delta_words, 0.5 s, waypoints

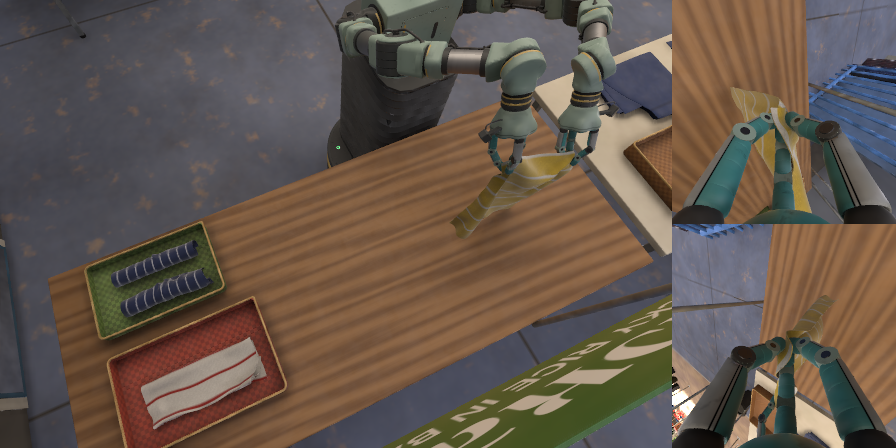R 411 796 467, 17 85 -49, -4 50 86, 0, tips 0 -6 148, 6 7 148, -4 7 148. L 628 888 543, 12 83 -55, 65 -48 -58, 0, tips 0 9 148, 6 -5 149, -4 -5 147. Base. Camera 1203, 0 93 37, 100 -1 0

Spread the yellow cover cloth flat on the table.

R left 10 down 32 near 41 tipnear 3 ccw 15 tipleft 6 open 21t500521487i477484482m522483481 L right 1 up 48 near 18 tipaway 6 cw 12 tipright 13 open 22t500479487i474517480m522515482 B500500500
